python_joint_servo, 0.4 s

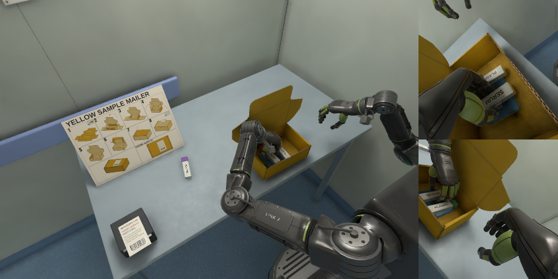R joints 29 36 -9 133 45 -97 20, 441 -202 932, 17 7 -98, 92 34 19, 35, tips 15 22 124, 21 71 126, 4 72 126, -12 72 122, -27 74 109. L joints 65 24 -66 78 91 -71 -46, 507 26 816, 0 -1 -100, 2 100 -1, 35, tips 15 -22 125, 21 -71 126, 4 -71 125, -12 -71 122, -27 -70 109. Torso joints 340. Base. Camera 38 557 1687, 59 -30 -75, -50 -86 -5
right.servo_j([0.509, 0.628, -0.152, 2.328, 0.790, -1.696, 0.343])
right.gripper.move(0.035)
right.move_thumb(0.015, 0.022, 0.124)
right.move_index(0.021, 0.071, 0.126)
right.move_middle(0.004, 0.072, 0.126)
right.move_ring(-0.012, 0.072, 0.122)
right.move_little(-0.027, 0.074, 0.109)
left.servo_j([1.136, 0.426, -1.145, 1.366, 1.596, -1.238, -0.812])
left.gripper.move(0.035)
left.move_thumb(0.015, -0.022, 0.125)
left.move_index(0.021, -0.071, 0.126)
left.move_middle(0.004, -0.071, 0.125)
left.move_ring(-0.012, -0.071, 0.122)
left.move_little(-0.027, -0.070, 0.109)
torso.move(0.340)
base.move(0.000, 0.000, 0.000)

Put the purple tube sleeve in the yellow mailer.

right.servo_j([0.510, 0.627, -0.152, 2.329, 0.791, -1.698, 0.343])
right.move_index(0.021, 0.072, 0.126)
right.move_middle(0.004, 0.071, 0.126)
right.move_little(-0.028, 0.074, 0.109)
left.servo_j([1.156, 0.431, -1.148, 1.376, 1.609, -1.246, -0.798])
left.move_index(0.021, -0.072, 0.126)
left.move_ring(-0.012, -0.073, 0.122)
left.move_little(-0.027, -0.073, 0.109)
